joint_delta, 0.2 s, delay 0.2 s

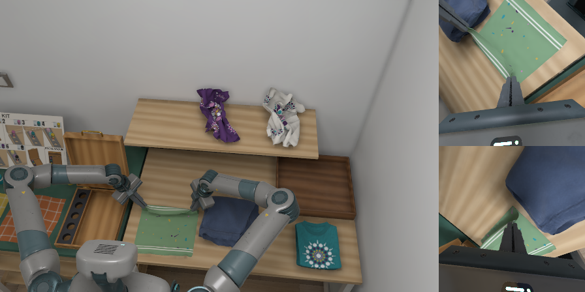R joints 102 39 -115 107 -80 52 -62, 598 -124 82, 6 32 -94, -81 -54 -24, 2. L joints 103 37 -116 109 98 -51 -58, 589 107 84, 6 -32 -94, -82 53 -23, 2. Torso joints 642. Base. Camera -332 -358 1637, 64 8 -76, 11 -99 -1

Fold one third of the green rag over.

R453539515534487467324501 L454540512538477537331503 B500500500
